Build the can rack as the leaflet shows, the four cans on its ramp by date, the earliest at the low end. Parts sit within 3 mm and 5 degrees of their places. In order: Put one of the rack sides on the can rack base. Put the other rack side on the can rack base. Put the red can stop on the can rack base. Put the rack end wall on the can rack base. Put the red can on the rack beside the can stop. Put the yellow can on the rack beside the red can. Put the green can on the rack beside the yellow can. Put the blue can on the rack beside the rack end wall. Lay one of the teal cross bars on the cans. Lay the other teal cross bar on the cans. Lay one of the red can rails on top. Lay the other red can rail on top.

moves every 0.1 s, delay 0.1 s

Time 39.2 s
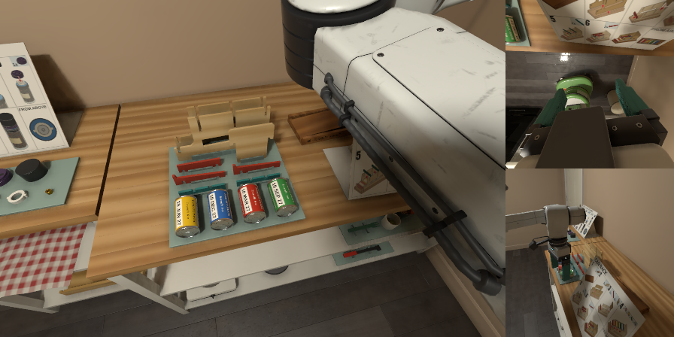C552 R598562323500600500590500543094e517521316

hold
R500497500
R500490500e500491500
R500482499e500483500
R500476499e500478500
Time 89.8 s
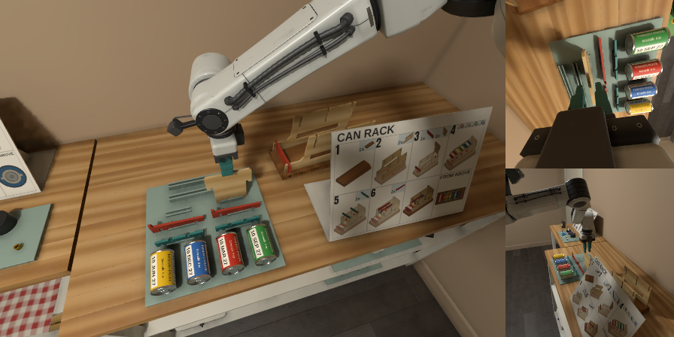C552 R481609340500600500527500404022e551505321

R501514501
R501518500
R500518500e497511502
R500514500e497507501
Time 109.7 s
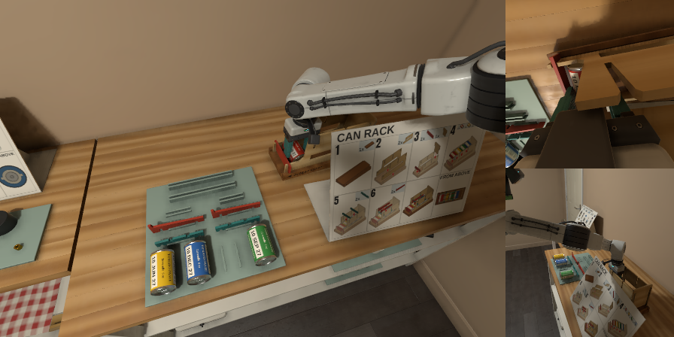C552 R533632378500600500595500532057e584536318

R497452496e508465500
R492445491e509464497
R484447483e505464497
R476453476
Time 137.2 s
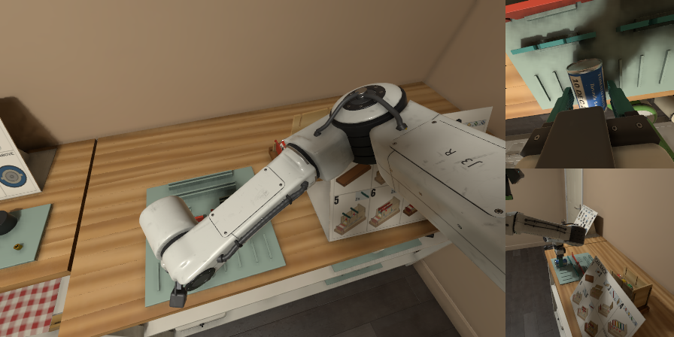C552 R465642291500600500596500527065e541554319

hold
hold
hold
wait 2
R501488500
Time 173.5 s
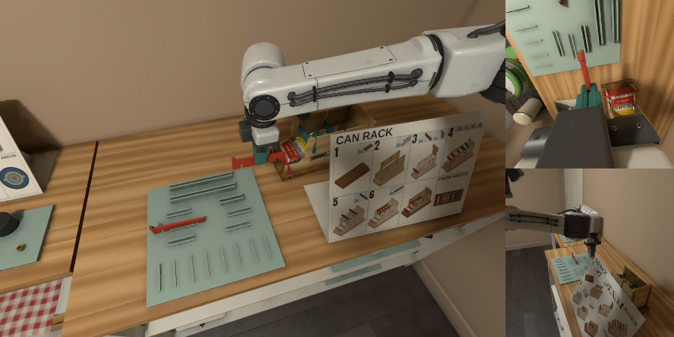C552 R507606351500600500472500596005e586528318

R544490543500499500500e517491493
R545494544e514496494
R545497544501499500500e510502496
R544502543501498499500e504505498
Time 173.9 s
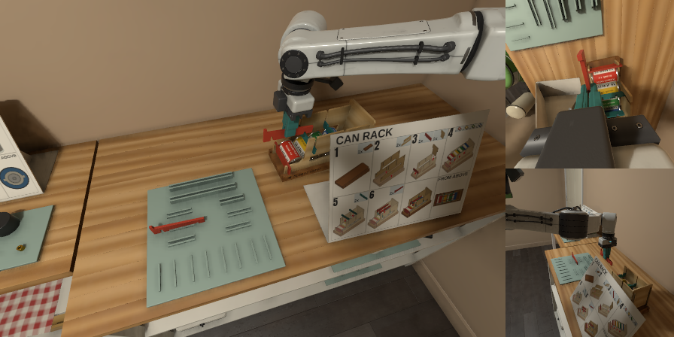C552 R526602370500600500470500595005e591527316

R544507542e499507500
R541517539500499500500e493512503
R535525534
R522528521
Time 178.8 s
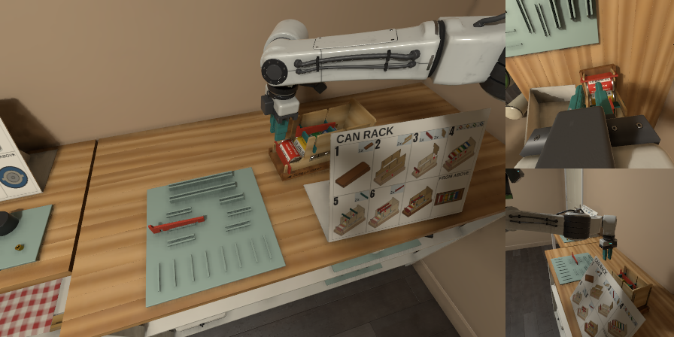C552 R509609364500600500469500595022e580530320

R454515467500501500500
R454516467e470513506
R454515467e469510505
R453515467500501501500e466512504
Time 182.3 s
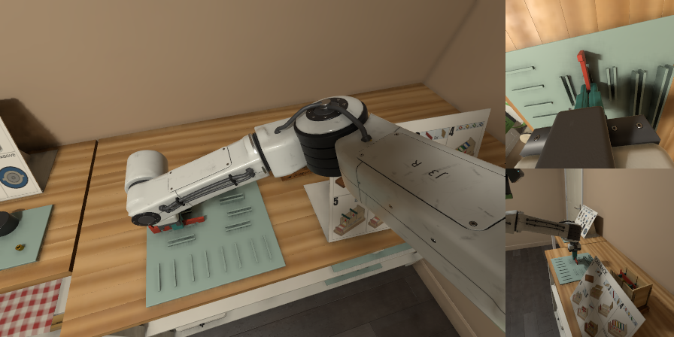C552 R446646320500600500473500596005e527557315

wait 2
R502489500
R505478502e507484507
R518469511
R532467518500499500500
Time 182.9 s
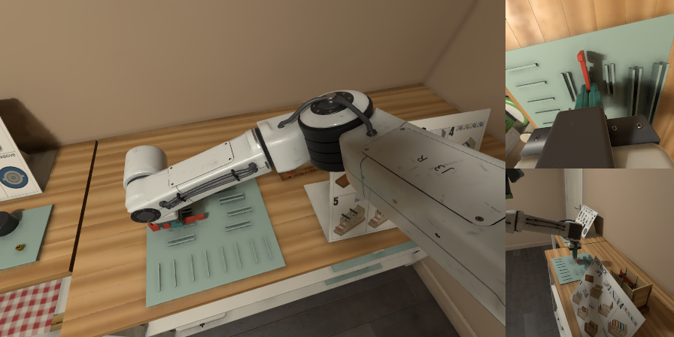C552 R448640321500600500473500596005e531552318

R542467524
R546469527499499499500e545477511
R549471528e545476508
R549473529e547479504
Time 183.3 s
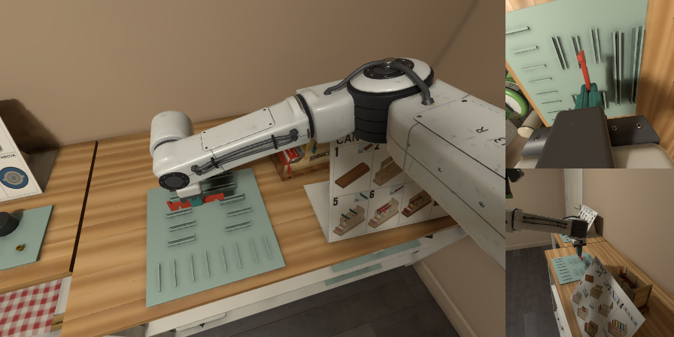C552 R466626331500600500472500596005e551542323

R550474529500499500500e546480501
R550476529e545480498
R550476529e541480496
R550476529500499499500e538481494
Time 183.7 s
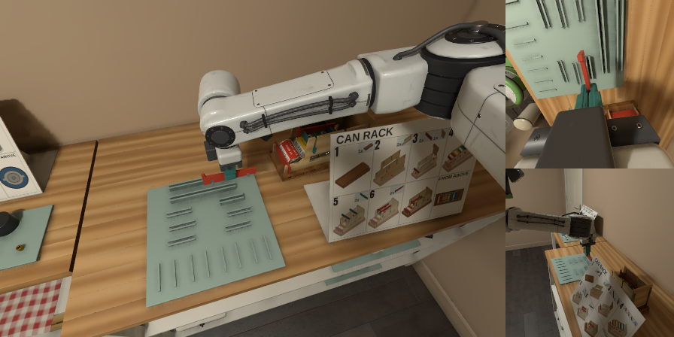C552 R488615344500600500471500596005e571533322

R551477529e539483491
R551479529500499500500e536484490
R552480530
R552481531
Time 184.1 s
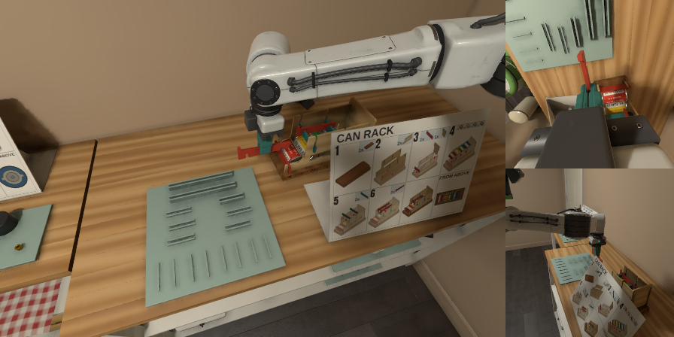C552 R510604357500600500470500595005e587526318

R553486531500499500500e526493489
R553489531
R553496531e518498491
R552506530500499499500e513503493
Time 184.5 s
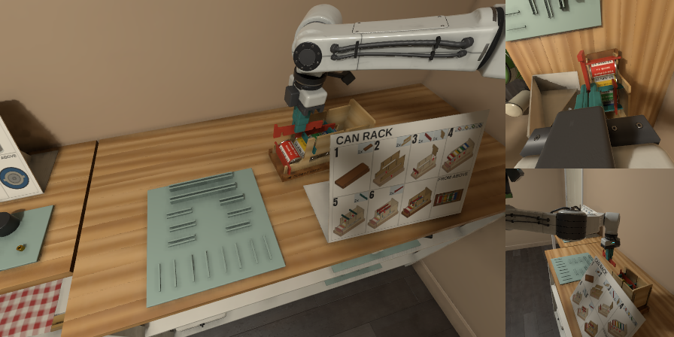C552 R533600371499600500469500595005e597525313

R545520526e508511497
R534532519
R519534511
R508526505
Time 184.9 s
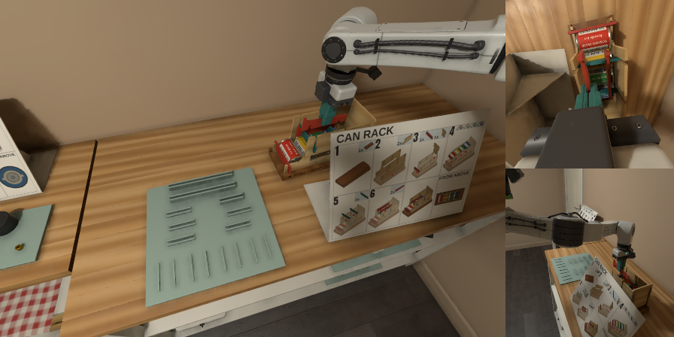C552 R551608381500600499468501595005e599531312

R501515501
hold
R500500499
hold
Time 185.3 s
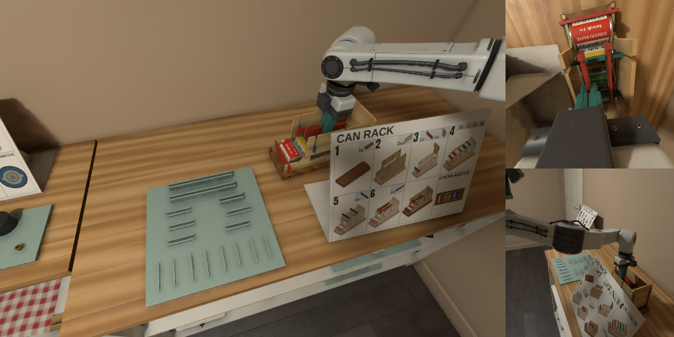C552 R551614381500600500468500595005e598534312

hold
hold
R499502500
R499504500
R499506500
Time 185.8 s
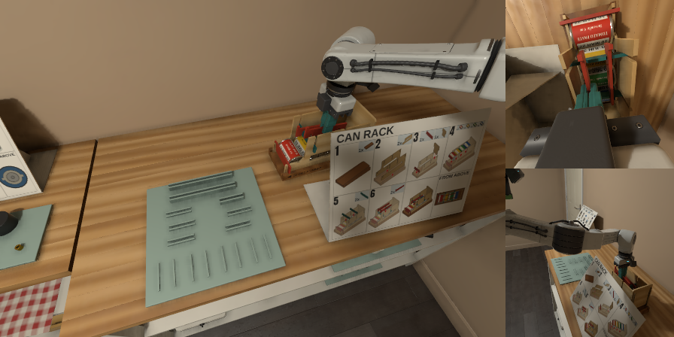C552 R551615381500600500468500595005e598534312

R500506500
R500505500
R500505500
R499505500
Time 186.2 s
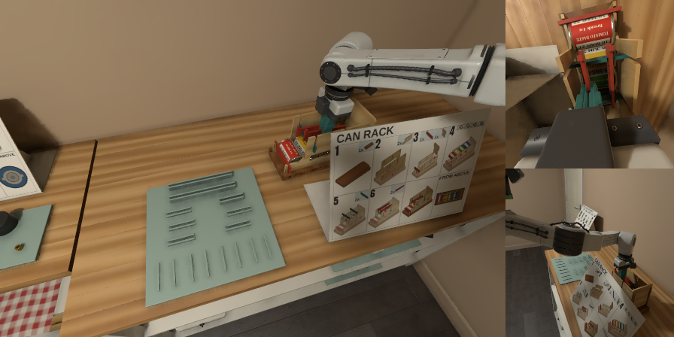C552 R551617381500600500468500595005e598536312

R499505500
R500505500
R500506499e499500500
R500506499
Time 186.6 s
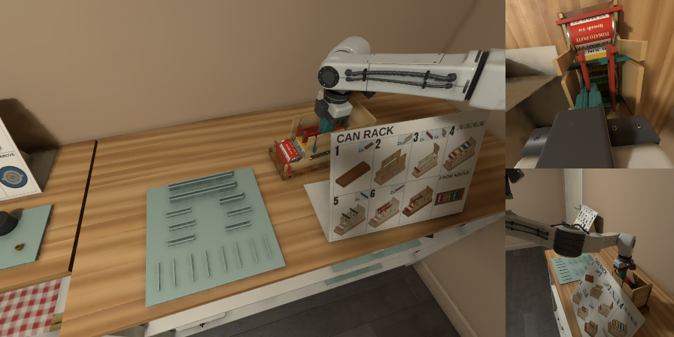C552 R551620381500600500468500595005e597537312

R500505500
R500505500
R500505500
hold
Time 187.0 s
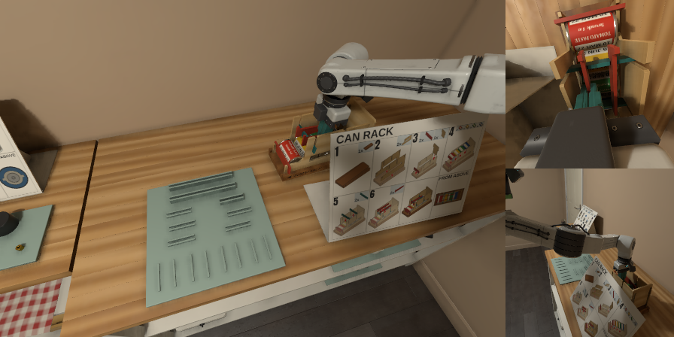C552 R551623381500600500468500595005e596539313

hold
R500500499
R500500499500499500510
R500500500500499500508
R500500500
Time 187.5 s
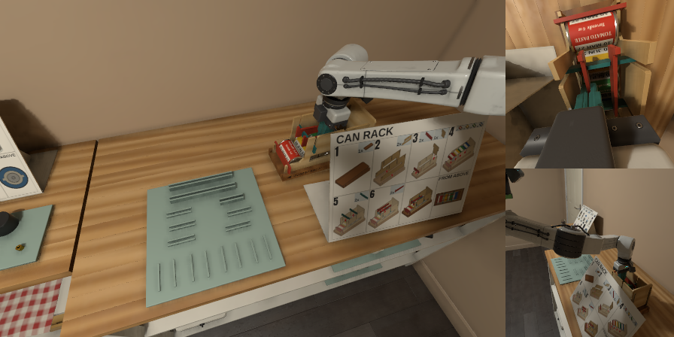C552 R551623381500600500467500594005e596539313

hold
hold
hold
hold
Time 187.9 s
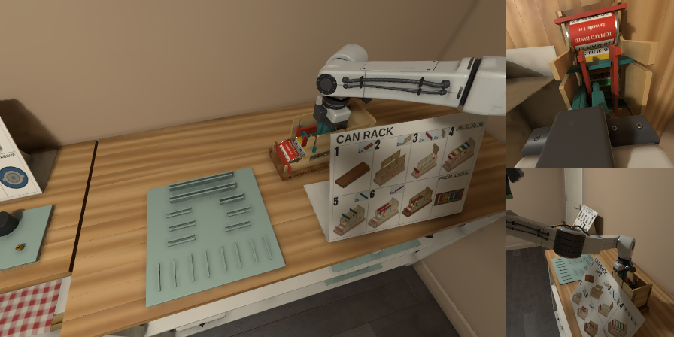C552 R551623381500600500467500594013e596539313

hold
R500489500
R500477500
R501466500
R500460500499500500540e505474498
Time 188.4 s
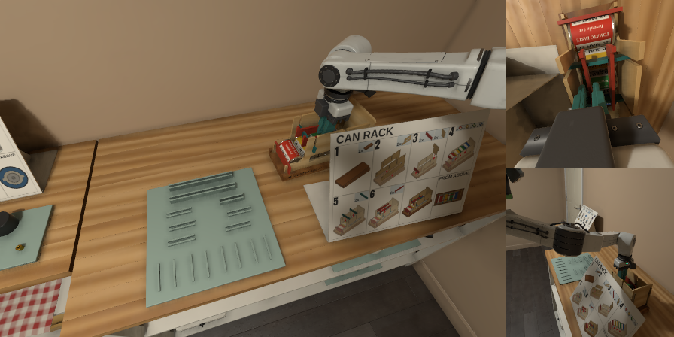C552 R551615381500600500467500594013e598534312

R500457500499500500540e504472499
R499457500500500500540
R497458497500500500540
R493457495500501500540e502476498
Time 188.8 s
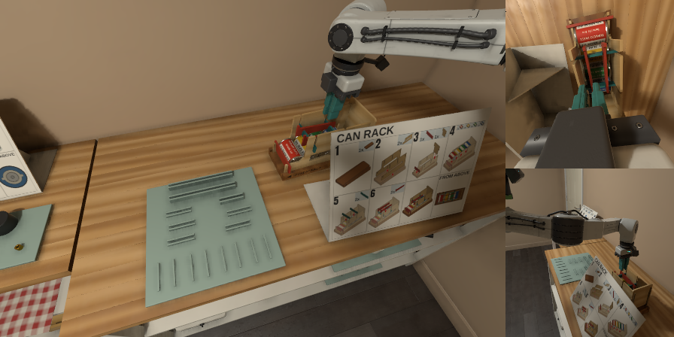C552 R551595381500600500467500594013e600523311

R485464489499500500540e499477499
R478470485499500500540e497478499
R471478480500500500540
R469485478500500500540
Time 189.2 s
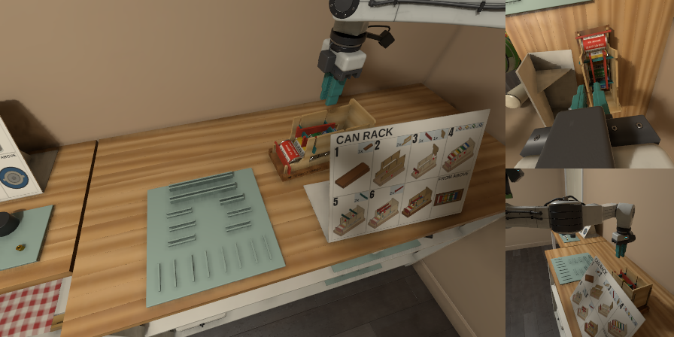C552 R542583375500600500467500595025e599515311

R473492481499500501540
R480497486499500501540
R489499492500500500540
R496500498500500500540
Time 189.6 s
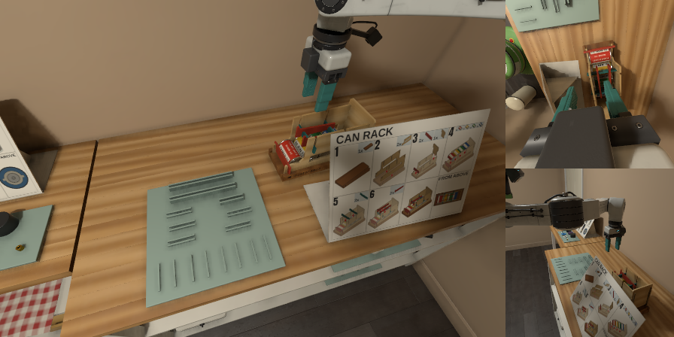C552 R533581368500600500467500595061e598514312

R499500500500500500533
R500500500
hold
hold
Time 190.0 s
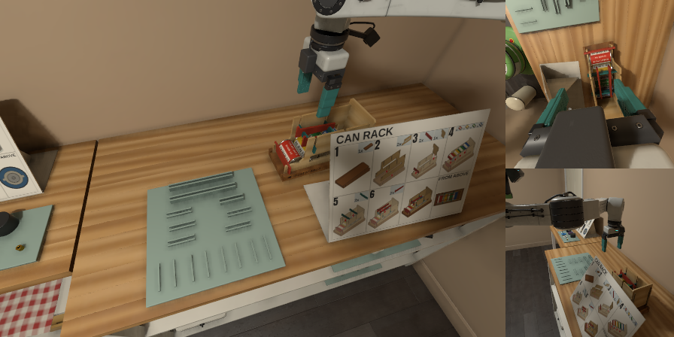C552 R533581368500600500467500595094e597514312

hold
hold
hold
hold
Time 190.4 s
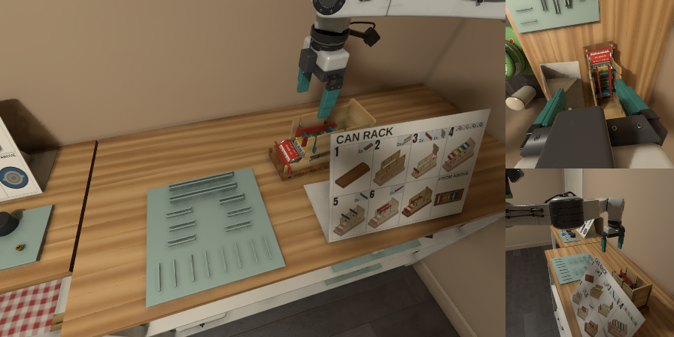C552 R533581368500600500467500595094e597514312

hold
hold
hold
hold
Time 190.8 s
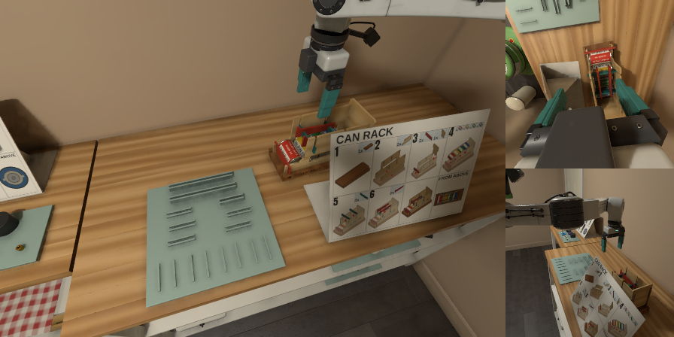C552 R533581369500600500467500595094e597514312

done
